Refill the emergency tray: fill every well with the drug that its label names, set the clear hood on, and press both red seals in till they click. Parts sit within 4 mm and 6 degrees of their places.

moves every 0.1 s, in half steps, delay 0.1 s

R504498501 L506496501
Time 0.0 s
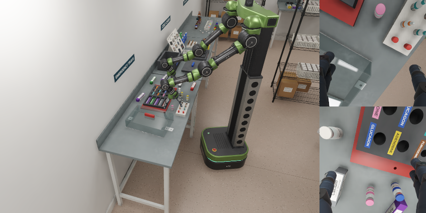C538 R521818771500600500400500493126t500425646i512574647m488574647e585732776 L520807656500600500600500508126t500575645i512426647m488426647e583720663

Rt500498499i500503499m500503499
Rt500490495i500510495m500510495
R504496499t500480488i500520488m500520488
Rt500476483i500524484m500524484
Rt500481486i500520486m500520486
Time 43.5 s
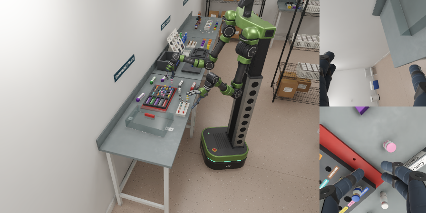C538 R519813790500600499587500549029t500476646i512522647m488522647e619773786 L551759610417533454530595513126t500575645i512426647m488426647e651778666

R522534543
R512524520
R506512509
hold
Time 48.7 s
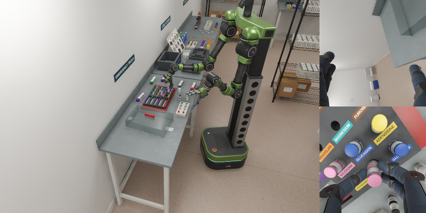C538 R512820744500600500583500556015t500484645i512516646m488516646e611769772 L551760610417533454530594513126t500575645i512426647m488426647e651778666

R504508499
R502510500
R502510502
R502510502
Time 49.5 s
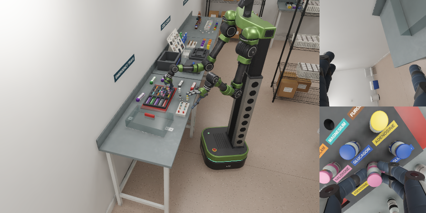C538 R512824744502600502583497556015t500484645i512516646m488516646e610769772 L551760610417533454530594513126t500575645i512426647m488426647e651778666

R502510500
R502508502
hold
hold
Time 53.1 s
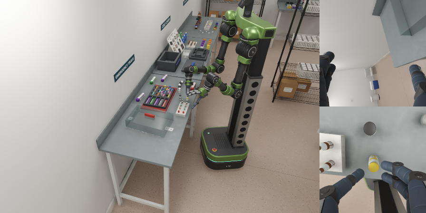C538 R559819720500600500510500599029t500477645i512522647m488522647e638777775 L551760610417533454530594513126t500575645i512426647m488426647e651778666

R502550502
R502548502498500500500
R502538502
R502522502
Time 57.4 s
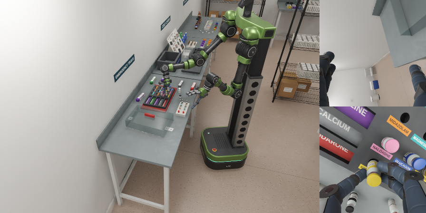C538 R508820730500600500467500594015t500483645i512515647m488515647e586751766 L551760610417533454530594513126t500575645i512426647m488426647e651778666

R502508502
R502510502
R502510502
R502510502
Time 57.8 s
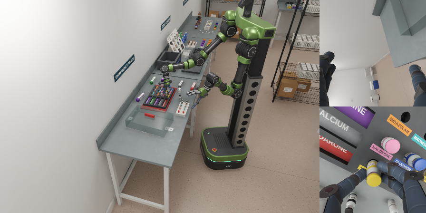C538 R508821730500600502467498594015t500483645i512515647m488515647e586751765 L551760610417533454530594513126t500575645i512426647m488426647e651778666

R502510502
R502512502
R502512502
R502512502
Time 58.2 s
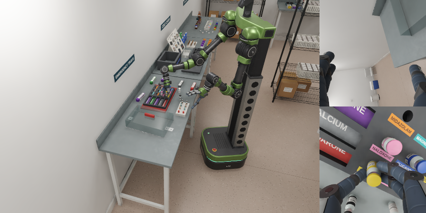C538 R508824730500600502467498594015t500483645i512515647m488515647e585750765 L551760610417533454530594513126t500575645i512426647m488426647e651778666

R502510502
R502510502
hold
hold
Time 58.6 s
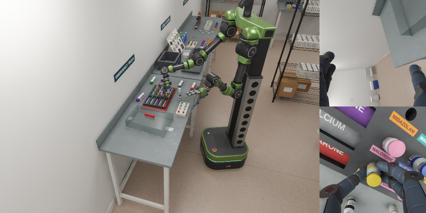C538 R508826730500600502467498594015t500483645i512515647m488515647e584749765 L551760610417533454530594513126t500575645i512426647m488426647e651778666

hold
Rt500505498i500495498m500494498
R502498502t500502499i500498499m500498499
R502496502t500499500i500501500m500501500
R502494502t500498500i500502500m500502500
R502482502t500497500i500504500m500504500
R504466501t500496500i500504500m500504500
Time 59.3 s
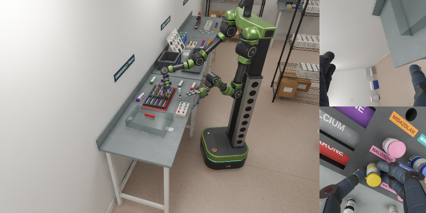C538 R508825730500600502467498594019t500481645i512517647m488517647e585750765 L551760610417533454530594513126t500575645i512426647m488426647e651778666

R506436499t500497500i500504500m500504500
R513418494t500499500
R540424473500502500500
R572444449500504500500
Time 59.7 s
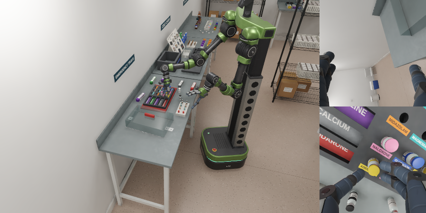C538 R509815729500600502467498594026t500478645i512521647m488521647e588753765 L551760610417533454530594513126t500575645i512426647m488426647e651778666

R598470430
R608482420498504500500t500499500
R610492420498506498500
R610498420498506498500
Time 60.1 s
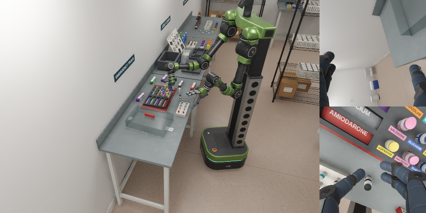C538 R524809717499600502469498595027t500478645i512521647m488521647e602763762 L551760610417533454530594513126t500575645i512426647m488426647e651778666

R610502420498506498500
R608504420498506500500
R601508426498506500500
R590512434
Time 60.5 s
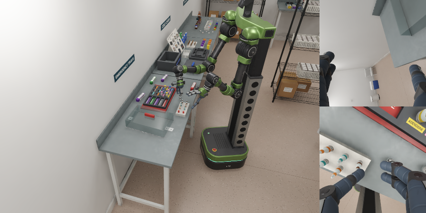C538 R543810704500600501473499596027t500477645i512521647m488521647e615769760 L551760610417533454530594513126t500575645i512426647m488426647e651778666

R570518449498504498500
R551520467
R528514483
hold
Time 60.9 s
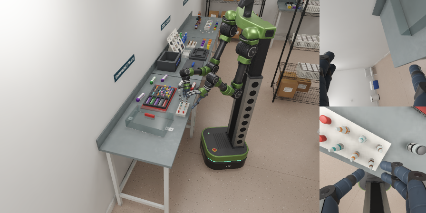C538 R554813695500600501475500597027t500477645i512521647m488521647e620771760 L551760610417533454530594514126t500575645i512426647m488426647e651778666

R504502499
R502500502
hold
hold
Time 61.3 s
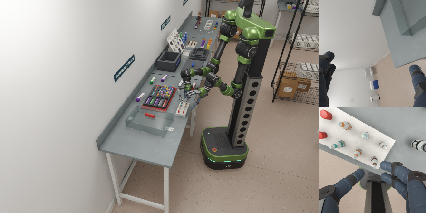C538 R555814694500600500475500597027t500477645i512521647m488521647e621771760 L551760610417533454530594513126t500575645i512426647m488426647e651778666

R503512504t500504500i500496500m500496500
R503526504
R503548504t500504500
R501562504t500502499i500497499m500497499
R502562502t500501500i500499500m500499500
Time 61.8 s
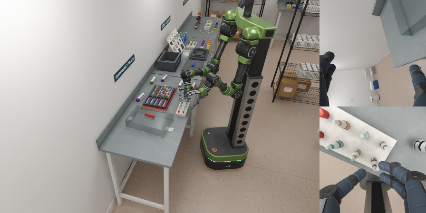C538 R555819695500600500475500597020t500481645i512518647m488518647e621771761 L551760610417533454530594513126t500575645i512426647m488426647e651778666

R502550502t500502499i500498499m500497499
R502530502498500502500t500505499i500496499m500495499
Rt500507498i500494498m500494498
Rt500499502i500501501m500502501
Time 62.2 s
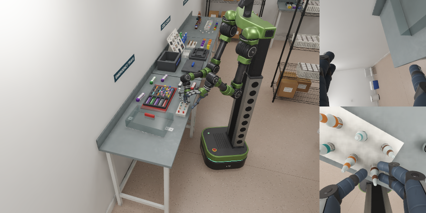C538 R555827695500600500475500597013t500484644i512515646m488514646e622772761 L551760610417533454530594514126t500575645i512426647m488426647e651778666

Rt500496502i500503501m500504501
hold
hold
Rt500505500i500496500m500495500
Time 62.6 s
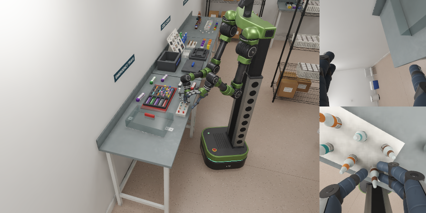C538 R555827695500600500475500597018t500482646i512516646m488517647e622772761 L551760610417533454530594513126t500575645i512426647m488426647e651778666

Rm500495500
Rt500506500m500495500
Rt500506500i500496500m500495500
Rt500506500i500496500m500495500
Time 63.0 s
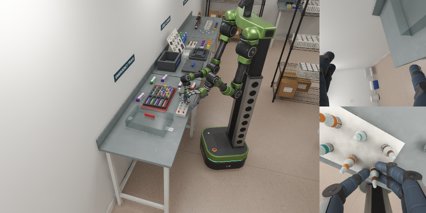C538 R555827695500600500475500597008t500488646i512512646m488512647e622772761 L551760610417533454530594513126t500575645i512426647m488426647e651778666

Rt500500499i500495500m500499500
Rt500503498i500498499m500497498
Rt500507496i500497498m500495497
Rt500510496i500496497m500494497
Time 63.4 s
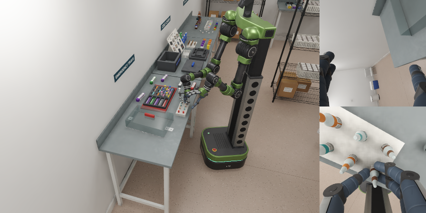C538 R555827695500600500475500597006t500488645i512511647m488511646e622772761 L551760610417533454530594513126t500575645i512426647m488426647e651778666

Rt500507497i500497498m500496498
R502488502t500506498i500496499m500495499
R502472502i500496499m500495498
R501444504m500494498
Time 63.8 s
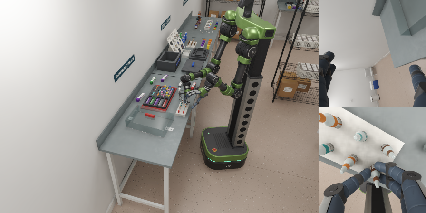C538 R555826695500600500475500597005t500490645i512511646m488512647e622772761 L551760610417533454530594513126t500575645i512426647m488426647e651778666

R497416507500502500500i500495498
R480406526500508500500
R453418555500516500500t500506498
R428442586500524500500t500507498i500495498
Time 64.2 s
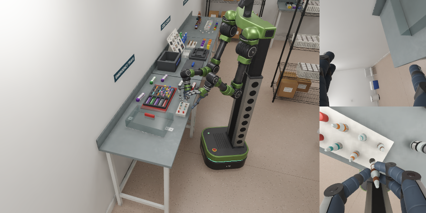C538 R552812698499600500479500598005t500490645i512511646m488511647e620771761 L551760610417533454530595514126t500575645i512426647m488426647e651778666

R412462601500528500500t500507497i500494498m500493497
R407476608500530500500
R407484608502530500500t500508497
R409490609502530500500
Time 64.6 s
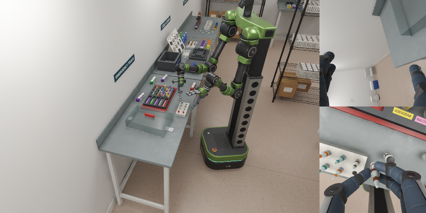C538 R536807715500600499496501600004t500490645i512511646m488511646e614770766 L551760610417533454530594513126t500575645i512426647m488426647e651778666

R407492608500530500500
R407498609500530500500
R407500608500530502500
R407504608502530502500
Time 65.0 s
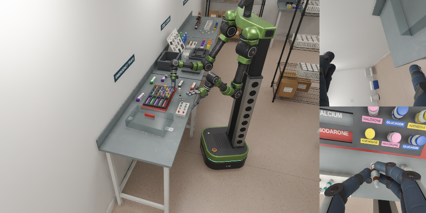C538 R520806733500600499513501599004t500490645i512511646m488511646e605766770 L551760610417533454530594513126t500575645i512426647m488426647e651778666

R407508608500530502500
R409512607500530502500
R409518607500530502500
R414526602502528502500
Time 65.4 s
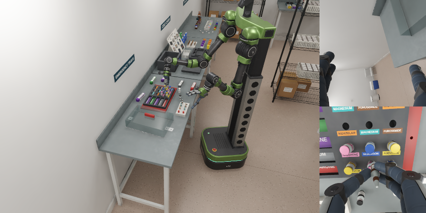C538 R504809751500600499531501595004t500490645i512511646m488511646e595760776 L551760610417533454530594513126t500575645i512426647m488426647e651778666

R421536593500526502500
R439544571500520502500
R465548543500512502500
R485540521
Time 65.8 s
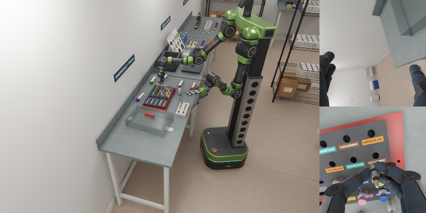C538 R492816765500600500543500590004t500490645i512511646m488511646e586753781 L551760610417533454530594513126t500575645i512426647m488426647e651778666

R497524507
hold
hold
R504498499
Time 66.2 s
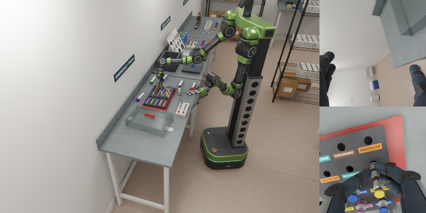C538 R491819766499600500543500590004t500490645i512511646m488511646e585752781 L551760610417533454530595513126t500575645i512426647m488426647e651778666

hold
hold
R502502498506500497500
R501504496510500496500
R501506496
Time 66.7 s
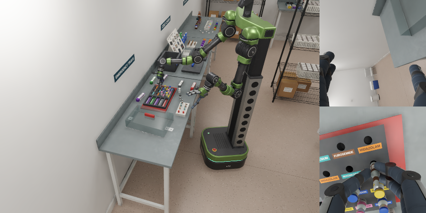C538 R491820765501600502543498590004t500490645i512511646m488511646e585752780 L551759610417533454530595513126t500575645i512426647m488426647e651778666

R501508496506500499500
R504510499
R502512500
R502512502
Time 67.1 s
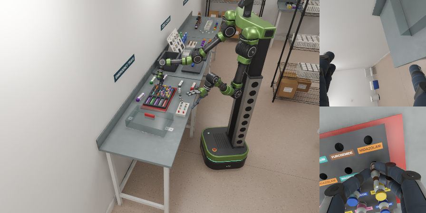C538 R491821765501600505543495590004t500490645i512511646m488511646e584751780 L551760610417533454530594513126t500575645i512426647m488426647e651778666

R502512500
R504510501
R502510500t500507497i500493497
R502510502
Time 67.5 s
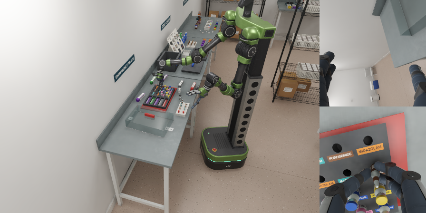C538 R491824765501600505543495590004t500490645i512511646m488511646e584750780 L551760610417533454530594513126t500575645i512426647m488426647e651778666

R502510502
R502506502
hold
hold
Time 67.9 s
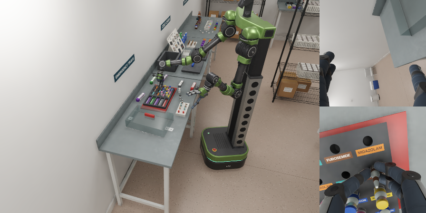C538 R491825765501600505543495590004t500490645i512511646m488511646e583750780 L551760610417533454530594513126t500575645i512426647m488426647e651778666

hold
Rt500505498i500495498m500495498
R504496499t500502499i500498499m500498499
Rt500499500i500501500m500501500
R504492499t500498500i500502500m500502500
R502484502t500497500i500503500m500503500
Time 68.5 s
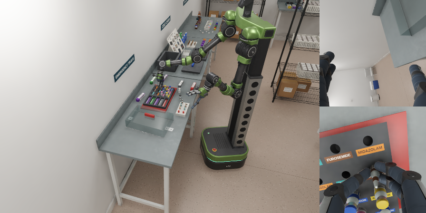C538 R491825765501600505543495590007t500488646i512512646m488513647e583750780 L551760610417533454530594513126t500575645i512426647m488426647e651778666

R502472502t500496500i500504500m500504500
R502450502t500494500i500506500m500506500
R504436499i500503500m500503500
R504434499t500497500
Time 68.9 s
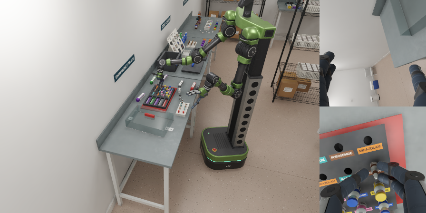C538 R491818765501600505543495590017t500483646i512517646m488517647e585752780 L551760610417533454530594513126t500575645i512426647m488426647e651778666

R504444499
R502466502
hold
hold
